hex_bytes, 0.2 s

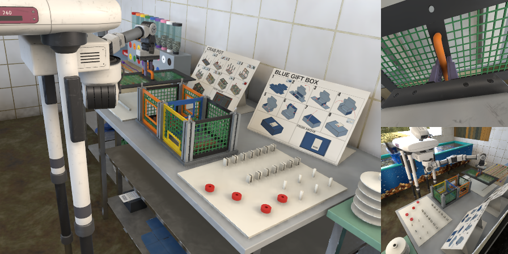R -192 453 1669, 0 100 -1, -85 0 -52, 13. Base. Camera 1405, 3 41 91, 100 -6 0

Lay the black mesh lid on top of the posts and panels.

93181E6097FD80490AFFD800800800
